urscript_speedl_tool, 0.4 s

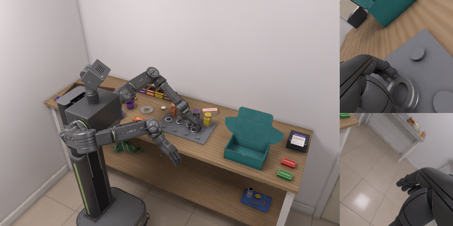R -19 1037 1046, 0 100 0, 87 0 -50, 81, tips 13 -10 103, 18 89 104, 3 90 105, -11 90 102, -24 88 86. L 141 1326 1615, 0 100 0, -95 0 32, 47, tips 13 -9 105, 20 -69 105, 5 -69 105, -8 -34 53, -18 -33 48. Base. Camera 1348, -1 59 81, 100 2 0

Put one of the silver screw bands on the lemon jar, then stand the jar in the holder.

speedl(in_tool([0.000, 0.000, 0.000, 0.00, 0.00, 0.00]), a=5) # right
rq_move(0) # right
set_thumb([0.000, 0.000, 0.000]) # right
set_index([0.000, 0.000, 0.000]) # right
set_middle([0.000, 0.000, 0.000]) # right
set_ring([0.000, 0.000, 0.000]) # right
set_little([0.000, 0.000, 0.000]) # right
speedl(in_tool([-0.021, -0.017, -0.130, 0.00, 0.00, -0.90]), a=5) # left
rq_move(152) # left
set_thumb([0.000, 0.000, 0.000]) # left
set_index([0.000, 0.003, 0.000]) # left
set_middle([0.000, 0.003, 0.000]) # left
set_ring([0.000, 0.000, -0.003]) # left
set_little([-0.001, 0.000, -0.006]) # left
set_base([0.000, 0.000, 0.000])
